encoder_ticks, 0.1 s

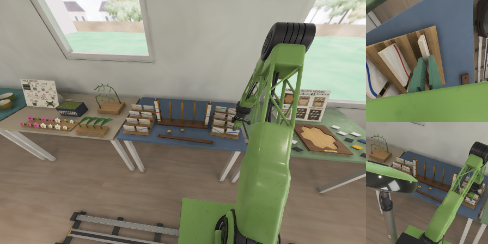R joints 12 47 116 0 17 -93, 761 -147 813, 0 0 -100, -99 14 0, 10. Torso joints 663. Base. Camera 21 204 1588, 71 8 -70, 11 -99 0
2183,2582,3366,2046,2245,986,10,663,0,0,2048

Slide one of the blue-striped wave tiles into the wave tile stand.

2180,2549,3363,2046,2281,988,7,663,0,0,2048
